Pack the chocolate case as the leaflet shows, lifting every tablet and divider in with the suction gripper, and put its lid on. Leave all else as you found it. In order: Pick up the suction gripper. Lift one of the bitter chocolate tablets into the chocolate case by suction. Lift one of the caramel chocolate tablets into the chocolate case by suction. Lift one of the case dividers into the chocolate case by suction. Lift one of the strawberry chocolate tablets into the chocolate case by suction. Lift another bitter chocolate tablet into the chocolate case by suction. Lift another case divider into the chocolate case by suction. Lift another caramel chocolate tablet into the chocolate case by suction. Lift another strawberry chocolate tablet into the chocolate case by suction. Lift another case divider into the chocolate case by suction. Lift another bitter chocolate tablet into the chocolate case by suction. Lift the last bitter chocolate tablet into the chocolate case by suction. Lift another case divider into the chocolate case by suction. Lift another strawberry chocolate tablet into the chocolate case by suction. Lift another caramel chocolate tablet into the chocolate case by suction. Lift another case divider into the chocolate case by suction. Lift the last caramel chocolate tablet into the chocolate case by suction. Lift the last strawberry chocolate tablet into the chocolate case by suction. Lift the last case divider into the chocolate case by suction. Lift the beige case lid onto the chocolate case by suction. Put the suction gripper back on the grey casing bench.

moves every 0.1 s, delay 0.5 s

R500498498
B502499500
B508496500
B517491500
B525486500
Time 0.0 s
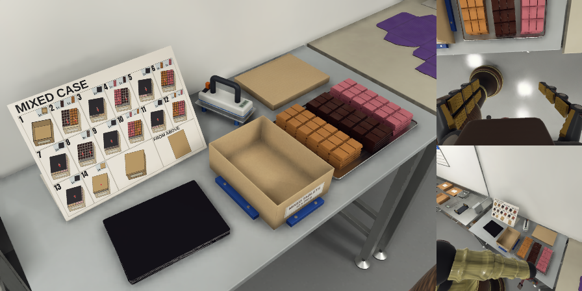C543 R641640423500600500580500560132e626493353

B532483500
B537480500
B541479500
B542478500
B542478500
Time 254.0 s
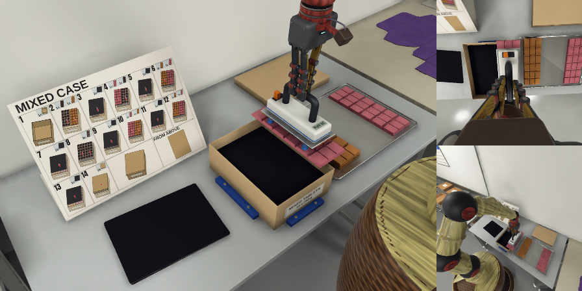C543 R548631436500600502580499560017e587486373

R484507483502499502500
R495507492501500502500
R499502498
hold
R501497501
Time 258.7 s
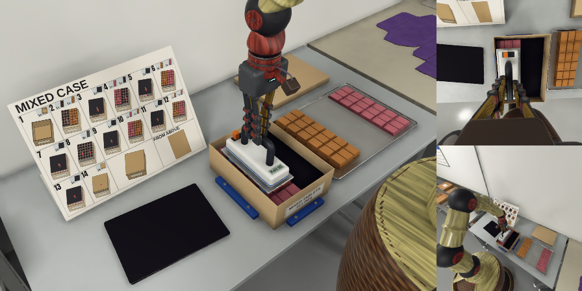C543 R523645415499600500580500560018e571492373

R486508520
R478514531
R474517535
R479516531
R487511524
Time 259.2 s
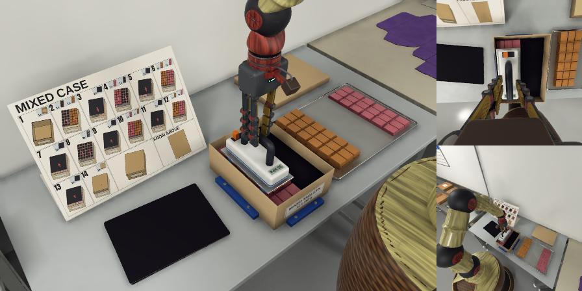C543 R523645415500600500580500560032e570493373

R497505515
R504501508
R507499505
R508499505501500500500
R505499502
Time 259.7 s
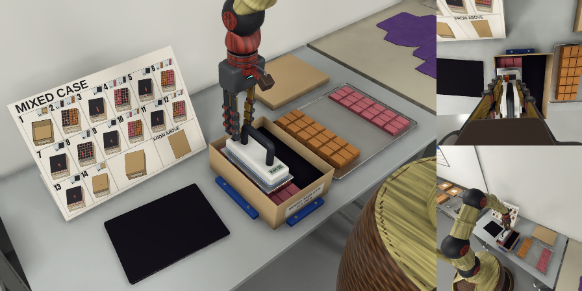C543 R513652429500600499580500560032e561501384

R500498498
R498495490
R501491483
R511486474
R521481466
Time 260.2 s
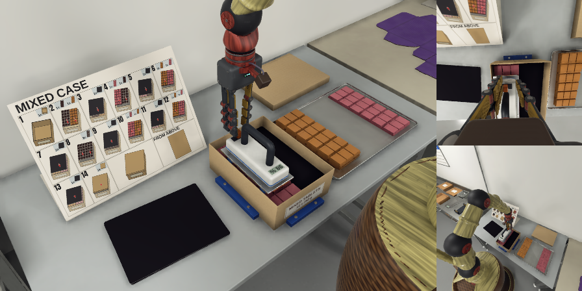C543 R513654434500600500580500560032e560503387

R527480464
R526482468
R518488478
hold
hold
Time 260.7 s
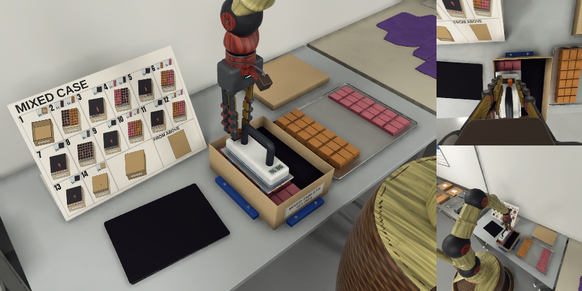C543 R515651427500600501580500560032e564498380

hold
hold
hold
hold
R503498498
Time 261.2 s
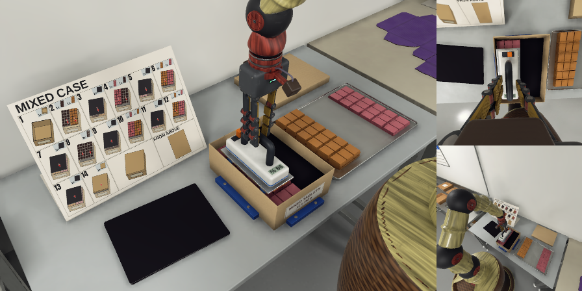C543 R524645415499600501580500560032e571492372

R502498498
R502498499
hold
hold
R501498500500500500477
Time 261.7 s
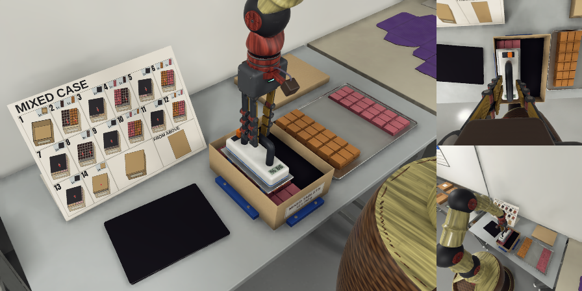C543 R523645415500600500580500560032e571492373

hold
hold
hold
hold
hold
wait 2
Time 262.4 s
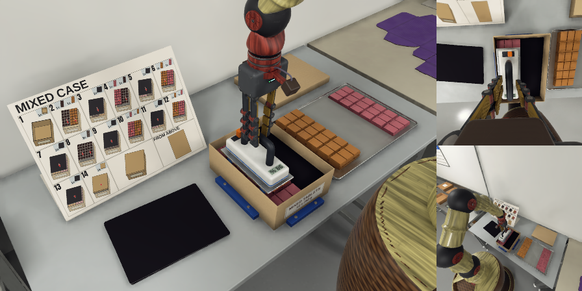C543 R523645415500600500580500560030e571492372

hold
R503493501
R506485503
R515478512
R527475523
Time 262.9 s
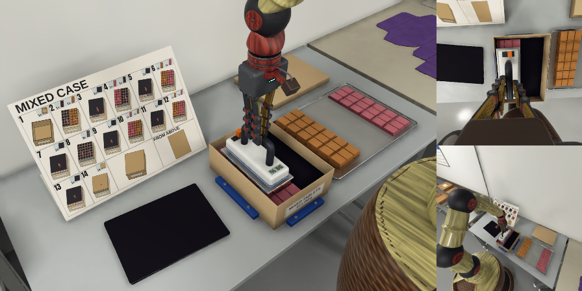C543 R523645415500600500580500560017e571492372

R536477533
R540482538500500500500
R541488539
R541491539
R542493539
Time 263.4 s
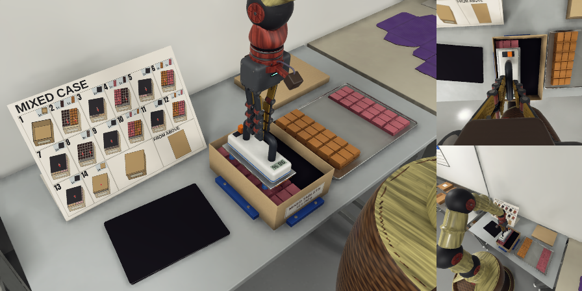C543 R525641417500600500580500560017e574490371

R542494538
R541503536
R537515534501499500500
R528530525
R515538514
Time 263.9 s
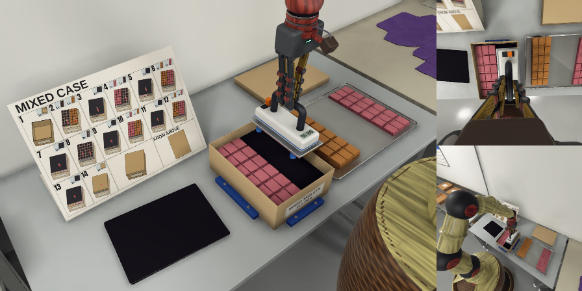C543 R546633437499600499580501560017e585488377

R505536503
R501526499
R500514498
R500505498
R501500498
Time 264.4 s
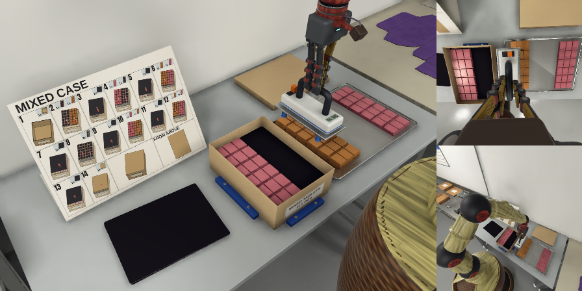C543 R563641453499600499579501561017e588494390

hold
hold
hold
hold
hold
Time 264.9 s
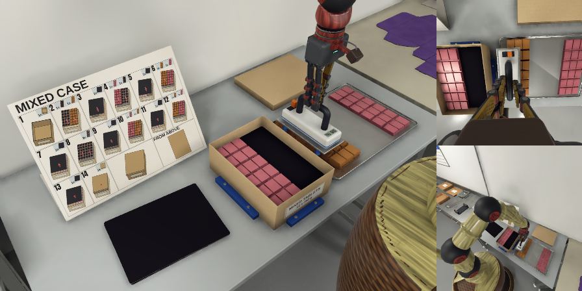C543 R564652454500600500579500561017e586498395

R499498499
R498498499
hold
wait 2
R508497505
R516498511500499500500
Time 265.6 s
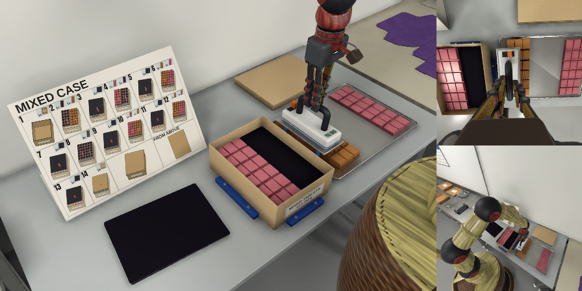C543 R564652454500600500579500561017e586499395

R521500515
R520503515
R513506509
R505507503
R501504499
R500500498
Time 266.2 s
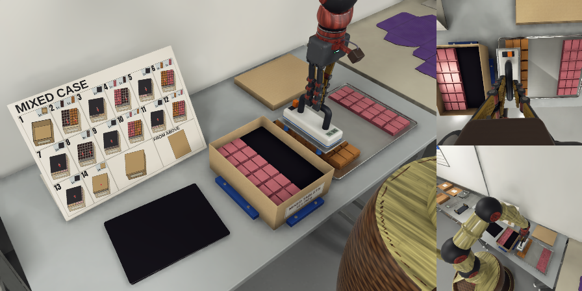C543 R567652457500600500579501562017e588500398

hold
hold
R501497499
hold
hold
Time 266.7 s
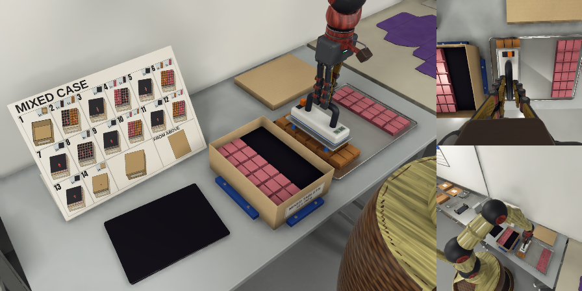C543 R572655460500600500579500562017e589502401

R500497499
R500499499500500500515
hold
hold
hold
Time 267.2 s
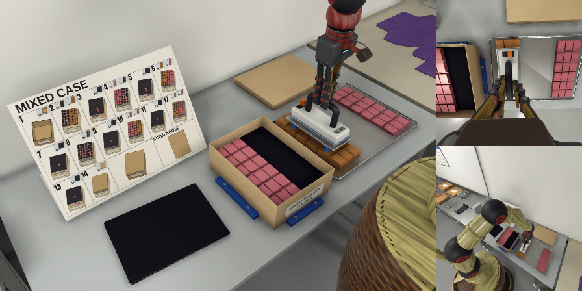C543 R572655460500600500579500562017e589502401

hold
hold
hold
hold
R500498499
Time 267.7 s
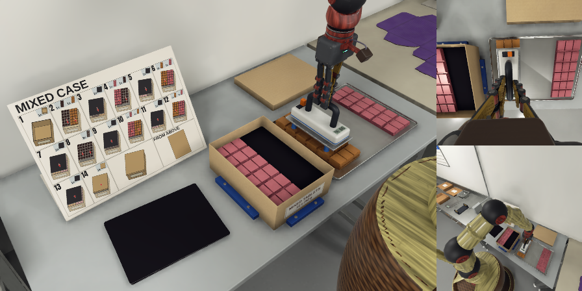C543 R572655461500600500579500562021e589502401

R492500507502500501500
R482503519505500503500
R475506527507500505500
R473507530508500506500
R475508522506500505500
R479508511504500503500
